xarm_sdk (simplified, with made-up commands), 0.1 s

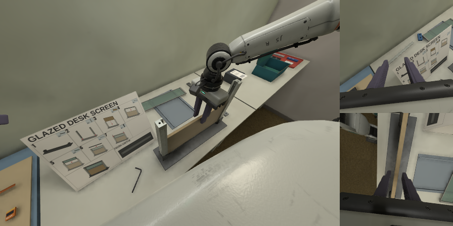R 350 -298 185, -1 0 -100, 99 11 -1, 34. L 492 284 359, 61 -24 -75, -37 -93 0, 50. Base. Head -28 50. Camera 138 -36 583, 57 -30 -77, -47 -88 0
right.set_servo_cartesian([349.8, -298.1, 184.6, -179.3, -0.1, 96.1])
right.set_gripper_position(226)
left.set_servo_cartesian([492.4, 284.3, 358.9, -179.6, -41.3, -22.2])
left.set_gripper_position(329)
base.move(0.0, 0.0, 0.0)
head.move(-27.9, 50.0)

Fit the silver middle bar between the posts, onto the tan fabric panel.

right.set_servo_cartesian([349.8, -298.1, 191.6, -179.3, -0.1, 96.1])
left.set_servo_cartesian([492.4, 284.3, 358.8, -179.6, -41.3, -22.3])
base.move(-0.1, 0.0, 0.0)
